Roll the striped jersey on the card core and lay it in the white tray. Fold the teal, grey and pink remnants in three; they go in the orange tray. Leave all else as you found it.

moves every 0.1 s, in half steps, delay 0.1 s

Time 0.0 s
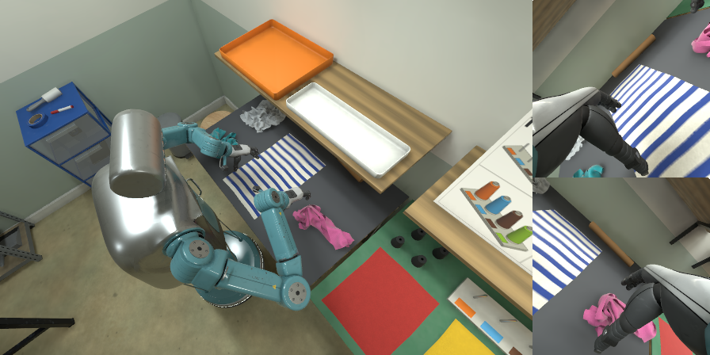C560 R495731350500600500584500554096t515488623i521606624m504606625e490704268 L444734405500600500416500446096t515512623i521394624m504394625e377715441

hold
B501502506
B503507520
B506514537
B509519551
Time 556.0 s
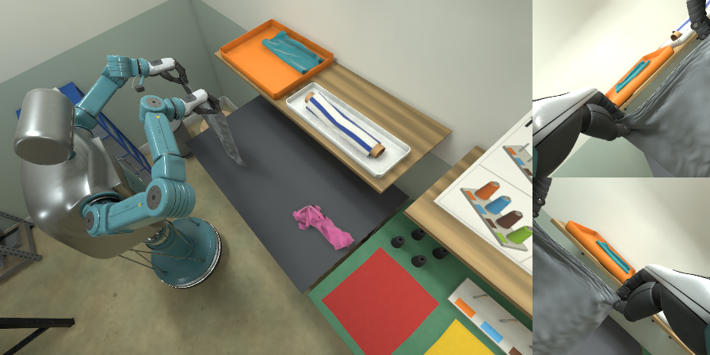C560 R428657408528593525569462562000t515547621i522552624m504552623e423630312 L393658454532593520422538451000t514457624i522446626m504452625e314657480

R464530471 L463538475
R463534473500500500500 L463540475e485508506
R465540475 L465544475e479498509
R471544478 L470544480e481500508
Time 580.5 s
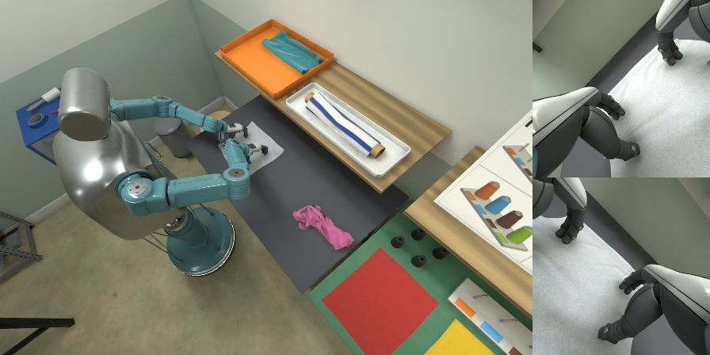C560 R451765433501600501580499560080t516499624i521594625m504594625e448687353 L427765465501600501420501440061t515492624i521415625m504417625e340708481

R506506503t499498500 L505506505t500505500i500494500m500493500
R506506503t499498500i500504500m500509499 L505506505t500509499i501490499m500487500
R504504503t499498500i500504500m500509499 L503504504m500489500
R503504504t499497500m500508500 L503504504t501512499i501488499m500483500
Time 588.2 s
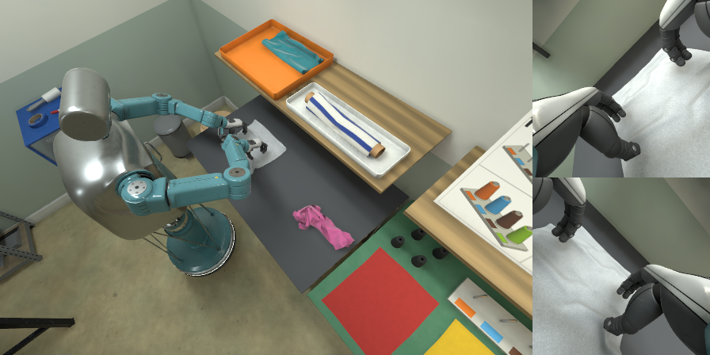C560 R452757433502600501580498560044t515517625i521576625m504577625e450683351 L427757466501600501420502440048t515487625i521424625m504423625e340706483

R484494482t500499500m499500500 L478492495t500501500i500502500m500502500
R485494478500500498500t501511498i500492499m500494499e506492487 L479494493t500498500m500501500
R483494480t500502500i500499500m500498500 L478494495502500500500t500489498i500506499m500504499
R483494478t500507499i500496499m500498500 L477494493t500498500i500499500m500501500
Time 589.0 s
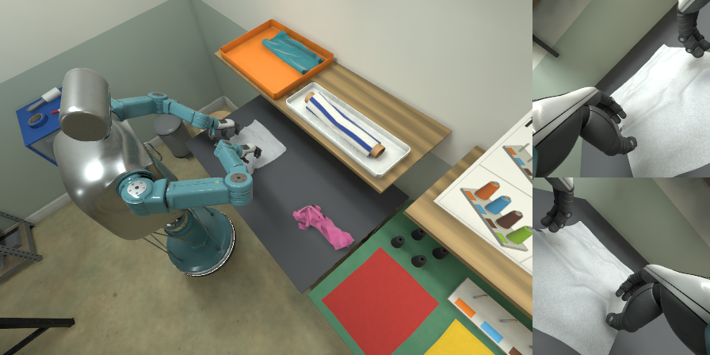C560 R445754424503600502580497560038t515521624i521573626m504575625e451682344 L417754464504600503420504440040t515481624i521425625m504426625e332706487

R485496478t500501500i500499500m500498500 L477496493t500498500i500502500m500502500
R485494478 L478496495502500500500t500493499i500504499m500503499
R487494480 L478494495t500498500i500502500m500502500
R489496480 L478494495t500493499i500505499m500503499
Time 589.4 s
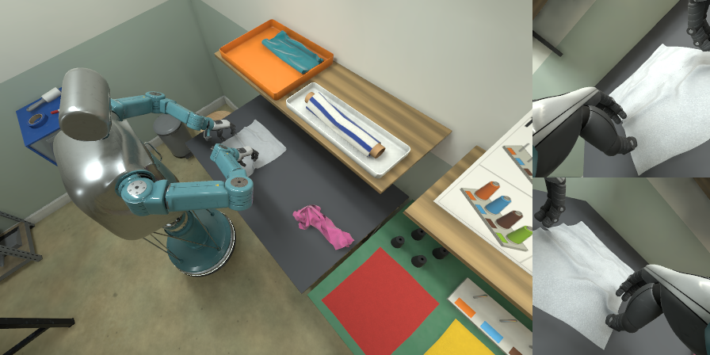C560 R442753419504600503580495560037t515521624i521573626m504573625e452682340 L412753463504600503420505440034t515477624i521428625m504428625e329706488

R488496482 L478496495t500502500i500499500m500499500
R488496482 L480496497t500502501m500499500
R492498485 L482498498
R494498487 L486498496
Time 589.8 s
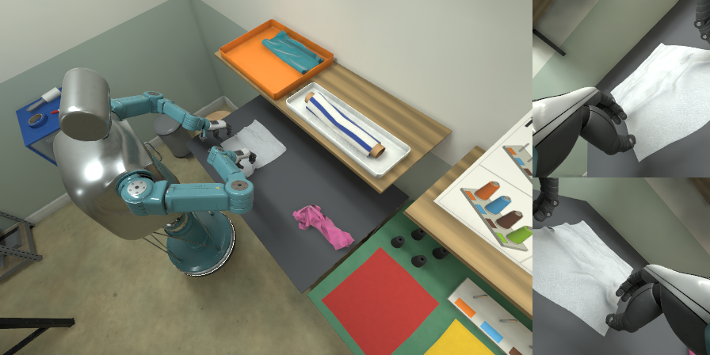C560 R440752415504600503580495560036t515521624i521573626m504573625e452682337 L408752462504600503420505440035t515478624i521428625m504428625e326707489

R495498491e502494498 L490498497
L494498499
hold
R500500500
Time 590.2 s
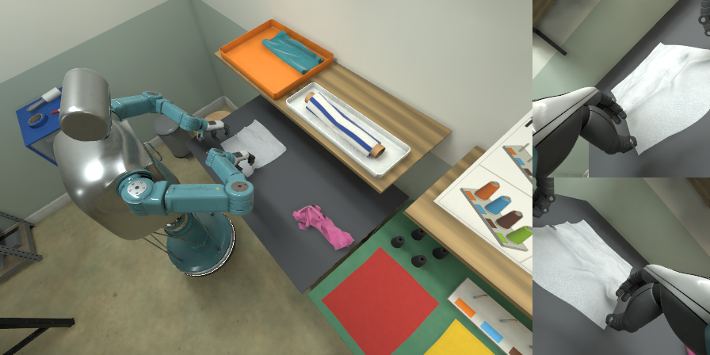C560 R439752414504600503580495560036t515521624i521573626m504573625e452682337 L406752461504600503420505440036t515479625i521428625m504428625e325707489

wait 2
R500504500t500505500i500495500m500495500 L500504500t500495499i500504500m500505500
R502508500 L500508500t500495499
R502512500t500503500i500497500m500499500 L500514500498500500500t500496500
R502516500498500502500t501514497i500491498m500495499 L500516502498500502500t500497500i500501500m500501500
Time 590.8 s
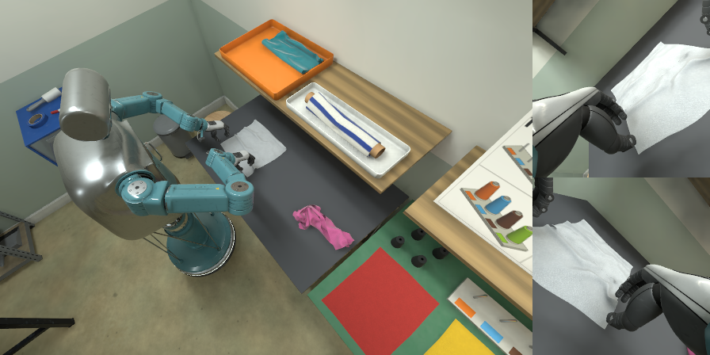C560 R439753414504600503580495560028t515525624i521568626m504569625e452682337 L406753461504600503420505440028t515475624i521431625m504432625e325707489

R502518500t500503499i500497499m500498499 L498520502t501487497i500507498m500503499
R504520501498500502500t501511497i500492498m500495499 L498522502498500502500t500498500i500501500m500501500e498500500
R504522501t499494502i500504501m500501501 L500522502498500502500t501489497i500507499m500505499
R502522500500502502500 L500520502498500502500t499507502i500498502m500499501
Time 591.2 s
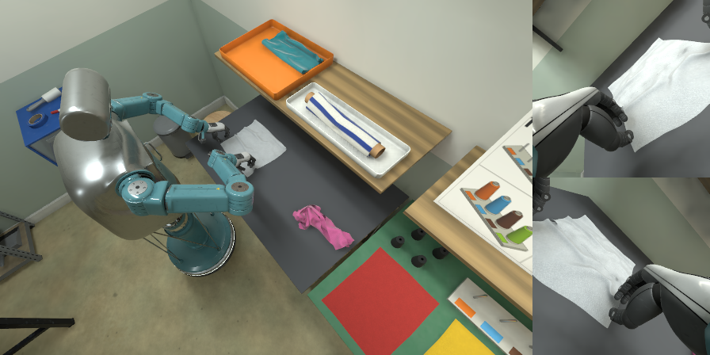C560 R440757414502600501580497560015t516534622i521562624m504565624e452684338 L406757461502600502420503440018t516468623i521435624m504434625e325708489

R500522500500502502500t499493502 L500522500i500498501
R500520500500500502500t500497500m500501500 L500522500t499508502
R500520500 L500520500
R500518500 L500518500
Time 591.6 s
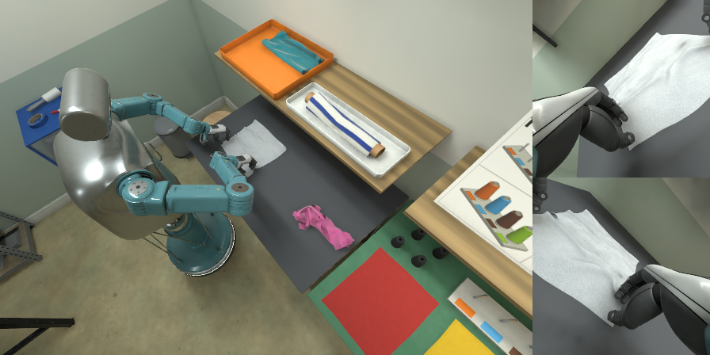C560 R440762414501600501580499560025t515527624i521567625m504567626e451687338 L406762462502600501420502440025t515473624i521433625m504433625e324709488

R500514500 L500514500
R500510500 L500510500
hold
hold
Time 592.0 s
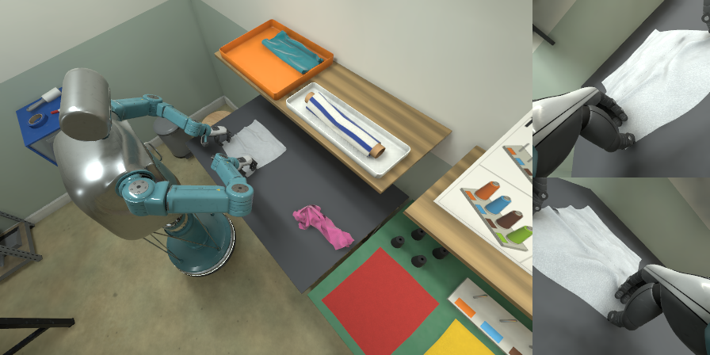C560 R440764414501600501580499560026t515527624i521567625m504567625e450688338 L406764462502600501420502440025t515473625i521433625m504433625e324710487

hold
R500502500 L500502500
R500506500 L500506500
R500508500 L500510500
R500510500 L500510500
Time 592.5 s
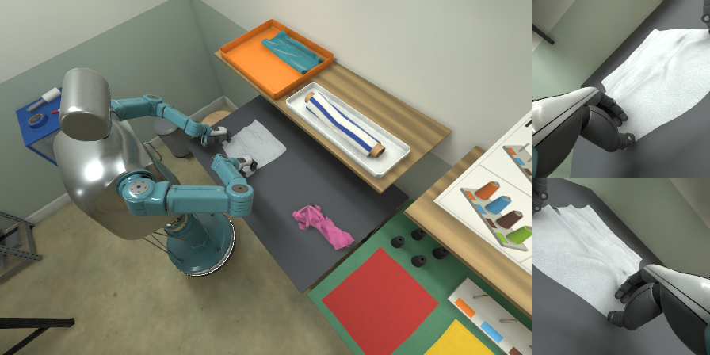C560 R440765414501600501580498560026t515526624i521567625m504567625e450688338 L406765462502600501420502440025t515473624i521433625m504433625e324710487

L500510500500500502500
R500508498 L500508500t501501500
R500506498
Rt501500501
